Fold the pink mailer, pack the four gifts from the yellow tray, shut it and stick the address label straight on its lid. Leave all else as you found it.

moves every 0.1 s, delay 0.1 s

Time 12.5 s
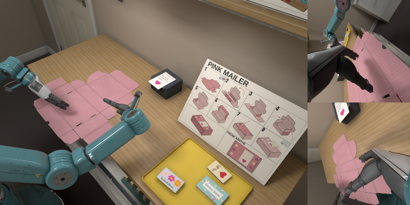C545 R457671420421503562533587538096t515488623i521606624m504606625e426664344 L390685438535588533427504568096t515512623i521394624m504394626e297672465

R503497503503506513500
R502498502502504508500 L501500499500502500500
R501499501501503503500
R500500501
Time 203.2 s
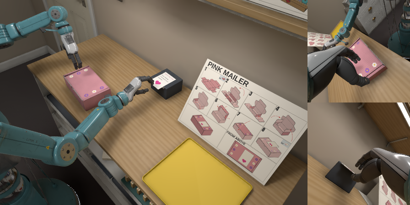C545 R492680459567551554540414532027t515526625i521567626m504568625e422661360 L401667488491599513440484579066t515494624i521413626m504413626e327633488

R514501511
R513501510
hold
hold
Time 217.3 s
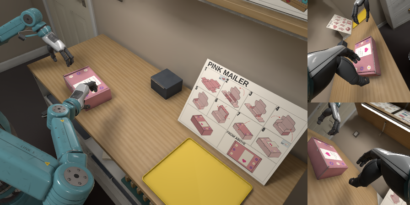C545 R434665424518582555525443578055t515512624i521582625m504581625e449630312 L387663486499600503407498536065t515493624i521413625m504413625e303642488

L473492529498477494500
L476493525498480495500
L482494520498485497500
L487496514499489498500
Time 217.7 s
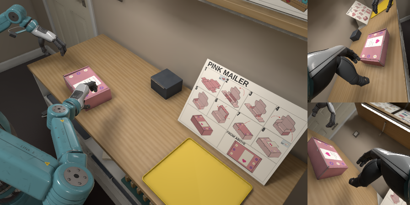C545 R433665424518582555525443578055t515512624i521582625m504581625e449630312 L376660498507600501400507504065t515493624i521413625m504413625e285640487

L493498508499493499500
hold
L499500501500500500500
hold
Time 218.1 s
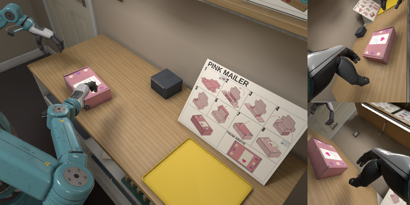C545 R434665424518582554525443578055t515512624i521582625m504581625e449630312 L374659501509600500400509496065t515493624i521413625m504413625e281638486

hold
hold
hold
hold
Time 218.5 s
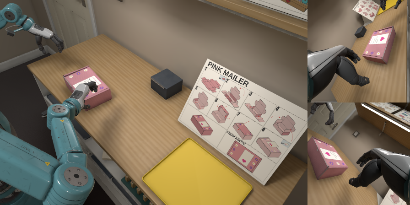C545 R434665424518582554525443578055t515512624i521582625m504581625e449630312 L374659501509600500400509496065t515493624i521413625m504413625e280638486

hold
hold
hold
hold
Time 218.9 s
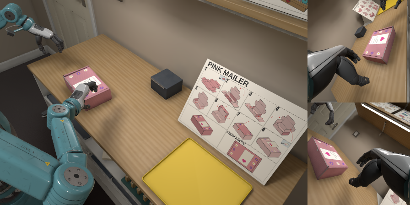C545 R434665424518582554525443578055t515512624i521582625m504581625e449630312 L374659501509600500400509496065t515493624i521413625m504413625e280638486

done
